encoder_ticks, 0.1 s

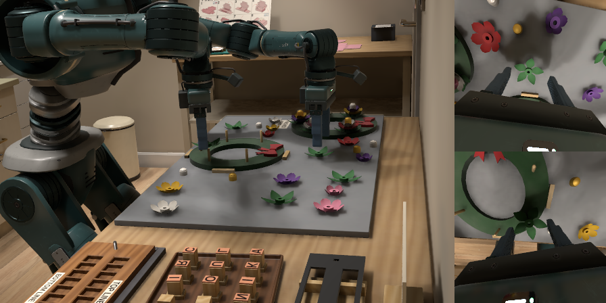R joints 91 17 -104 121 -96 78 -92, 298 -11 76, 0 0 -100, 29 -96 0, 66. L joints 71 13 -72 65 -112 95 -138, 553 73 60, -1 0 -100, -10 -99 0, 76. Torso joints 372. Base. Camera 702 -1291 453, -25 92 -29, 97 24 -7
3083,2239,870,3422,956,2937,997,66,2855,2201,1234,2790,775,3125,480,76,372,0,0,2048

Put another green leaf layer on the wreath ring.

3082,2241,868,3420,955,2936,994,66,2847,2200,1229,2779,770,3112,472,76,372,0,0,2048
